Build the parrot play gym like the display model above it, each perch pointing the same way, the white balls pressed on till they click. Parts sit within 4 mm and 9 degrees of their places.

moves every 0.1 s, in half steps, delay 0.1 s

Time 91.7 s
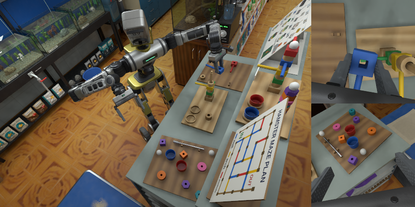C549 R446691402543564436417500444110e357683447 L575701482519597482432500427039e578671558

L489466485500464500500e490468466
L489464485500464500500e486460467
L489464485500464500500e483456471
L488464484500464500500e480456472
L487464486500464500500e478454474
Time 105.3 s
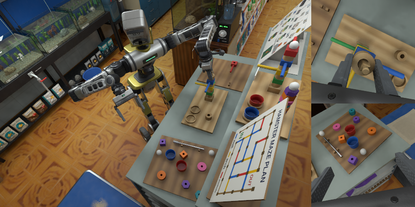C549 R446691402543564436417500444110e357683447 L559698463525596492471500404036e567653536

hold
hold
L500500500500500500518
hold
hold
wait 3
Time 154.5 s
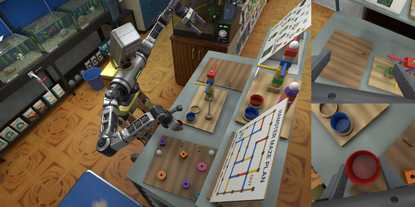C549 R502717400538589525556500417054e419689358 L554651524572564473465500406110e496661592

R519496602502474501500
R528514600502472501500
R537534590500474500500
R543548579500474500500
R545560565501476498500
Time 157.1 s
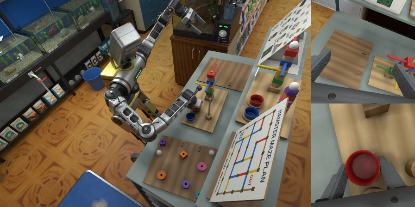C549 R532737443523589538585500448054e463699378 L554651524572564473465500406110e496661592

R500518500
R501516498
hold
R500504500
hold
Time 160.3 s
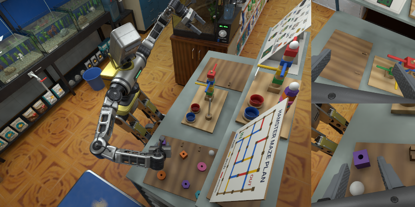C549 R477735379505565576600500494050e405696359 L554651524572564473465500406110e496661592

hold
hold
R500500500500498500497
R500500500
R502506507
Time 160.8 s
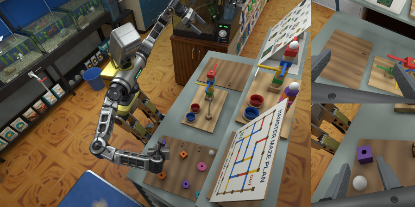C549 R475735377504564577600500495047e405696359 L554651524572564473465500406110e496661592

R503518521
R504530534
R504534538
R505534536
R504530532
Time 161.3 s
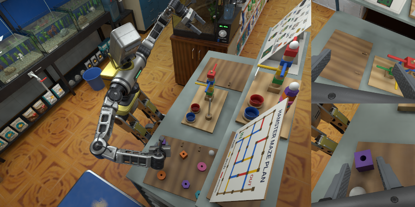C549 R476741384504564576600500495047e405697359 L554651524572564473465500406110e496661592

R503520521
R502508509
hold
hold
R500500500500500500460
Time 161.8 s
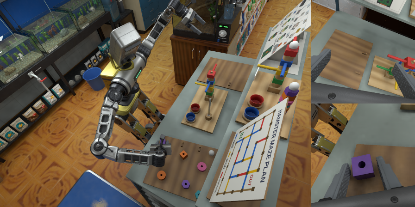C549 R477745388504564576600500495047e405698359 L554651524572564473465500406110e496661592

R500500500500500500460
R500500500500500500467
hold
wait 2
R502476501
R509452504
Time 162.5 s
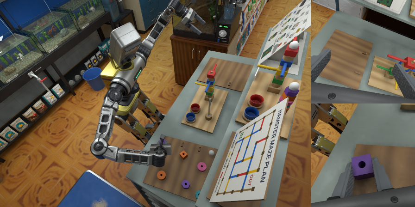C549 R477745388504564577600500495031e405698359 L554651524572564473465500406110e496661592

R531440516500506500500e511486497
R555440529500510500500
R571440535500514500500
R579444539500516500500
R581444540500518500500
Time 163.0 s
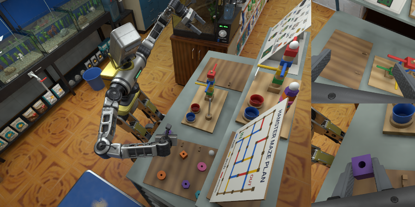C549 R489729394510565576599500487031e411696359 L554651524572564473465500406110e496661592

R581444540501518498500
R581446540501516498500
R581446540500516500500
R581446540500518500500
R581444540501518498500
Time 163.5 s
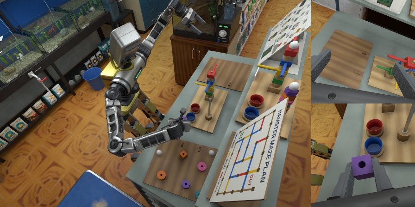C549 R511714405521565573596500472031e428697360 L554651524572564473465500406110e496661592

R579446539501516498500
R581446540500516500500
R579446539500518500500
R575448536501516498500
R559460528501512498500
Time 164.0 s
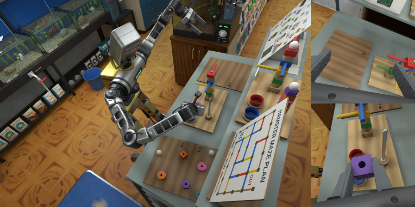C549 R532699416532564569591500458031e447692366 L554651524572564473465500406110e496661592

R541472519500510500500
R520486509
hold
R500500500
hold
R502500501
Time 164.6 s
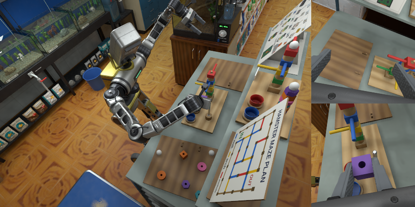C549 R540694420536564567588500453031e455688370 L554651524572564473465500406110e496661592

R513502507
R525502515
R534502519
R538504520498502499500
R535504517
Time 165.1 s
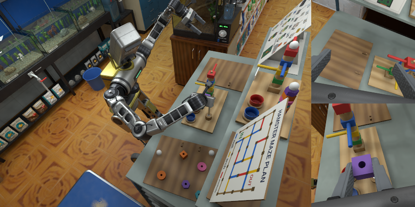C549 R546695423536564567588500453031e459687373 L554651524572564473465500406110e496661592

R528504513
R514508508
R503514503
R500518500
R500516500
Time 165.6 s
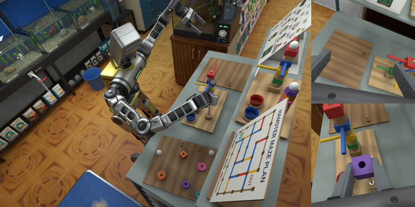C549 R550697425537565567588500452031e464687377 L554651524572564473465500406110e496661592

hold
hold
hold
R500524500
R500548500
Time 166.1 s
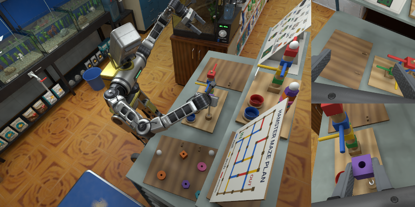C549 R550699425537565567588499452031e463688377 L554651524572564473465500406110e496661592

R501568498
R501574498
R498578499
R498578499e489528495
R500578500e490532499
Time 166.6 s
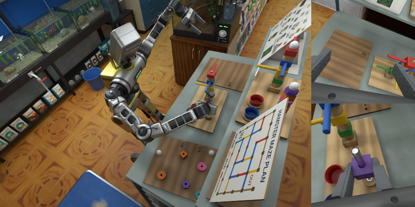C549 R550718425537565567588500452031e461697376 L554651524572564473465500406110e496661592

R500574500e493532502
R500562500
R500548500
R500526500
R500508500
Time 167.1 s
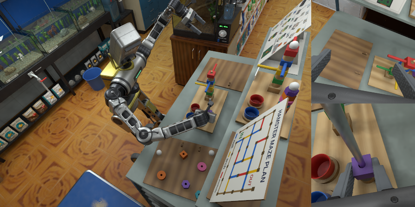C549 R550735425537565567588500452031e459704376 L554651524572564473465500406110e496661592

R500500500
hold
R500500500500500500517
hold
hold
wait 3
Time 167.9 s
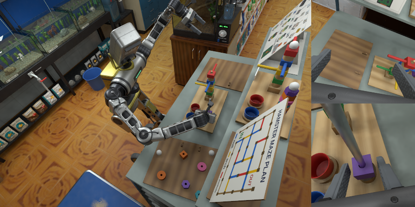C549 R550735425537565567588500452048e459705376 L554651524572564473465500406110e496661592

R499498498
R492484483
R482470466
R466464448500504500500
R452468438502510501500
R437484432500520500500
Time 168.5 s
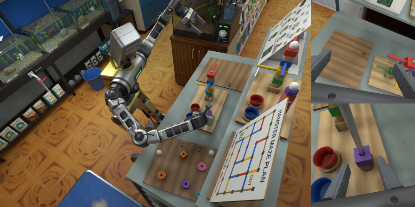C549 R545729417538565566587499450048e455703372 L554651524572564473465500406110e496661592

R429502430500526500503
R425510429500528500500
R424512428502530501500
R423512430502530501500
R424510428500528500503
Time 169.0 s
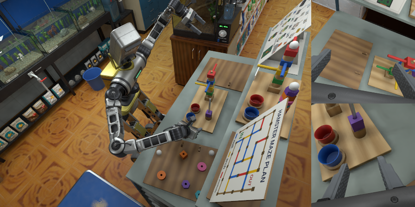C549 R526730398554564554571500430051e428701361 L554651524572564473465500406110e496661592

R425510429500528500500
R425512429500530500500
R424512428500530500500
R424510427500528500503
R424510427500528500500
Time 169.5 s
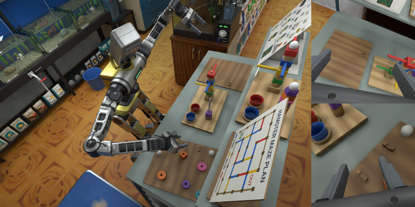C549 R505732378567564537549499413057e399692360 L554651524572564473465500406110e496661592

R424512427500530500500
R422512428502530501500
R422510428502530501503e438460533
R422510426500530500500
R422510426500528500500
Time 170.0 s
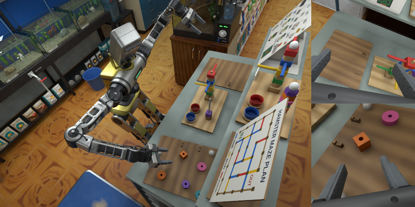C549 R484735359575564518523500403060e379678367 L554651524572564473465500406110e496661592

R422512428499528502500
R427510431500528500500
R440510445500522500500
R459506460500516500503
R480504480
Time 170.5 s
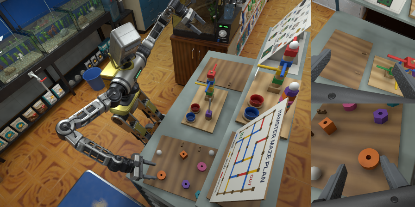C549 R466738341577564500500500400061e368673375 L554651524572564473465500406110e496661592

hold
R500500500
hold
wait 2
R514512502
R529524501
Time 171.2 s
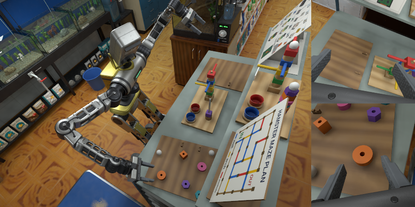C549 R464738340577564498498500400063e367673376 L554651524572564473465500406110e496661592

R537530499499500502500
R537530499
R533528500
R527522501500502500500
R515512500
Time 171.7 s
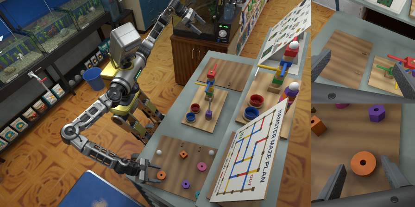C549 R473745340577564498498500400063e374676370 L554651524572564473465500406110e496661592

R504504499
hold
R500500500500500500460
R500500500500500500460
R500500500500500500460
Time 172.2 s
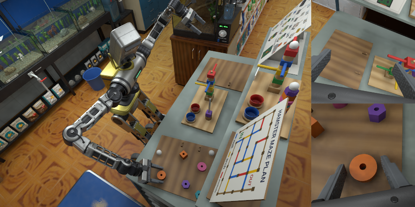C549 R475747340576564498497500400048e376677369 L554651524572564473465500406110e496661592

R500500500500500500490
R500500500500500500490
R500500500500500500490
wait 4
R503474503500498500500
R510450511500496500500
R526444534500488500500
R547448558500478500500
